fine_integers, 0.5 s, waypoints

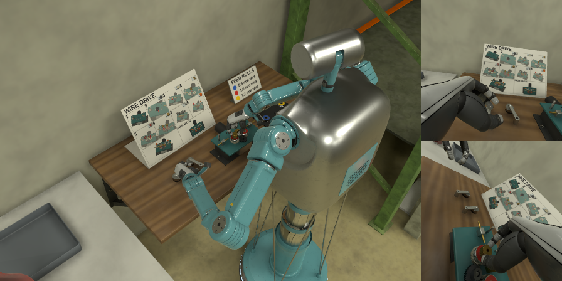R 401 18 117, 0 0 -100, 77 64 0, 9, tips 14 30 123, 15 64 125, 6 44 66. L 350 315 157, 26 -70 -67, -94 -35 0, 22, tips 15 -29 125, 24 -66 126, 6 -65 126. Base. Camera -483 970 1461, 50 -46 -73, -67 -74 0
40110,1767,11713,-13408,-28388,36,902,1385,2994,12350,1512,6373,12511,617,4419,6612,35007,31513,15717,20575,-14345,9157,2180,1484,-2860,12450,2417,-6569,12578,610,-6510,12553,0,0,0

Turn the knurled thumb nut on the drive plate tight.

40052,1923,11764,-26506,-16907,9,0,1757,4329,11959,1748,4823,12019,619,4469,6293,35055,31548,15747,20560,-14330,9174,2219,1485,-2869,12450,2421,-6623,12577,610,-6471,12556,23,39,-3
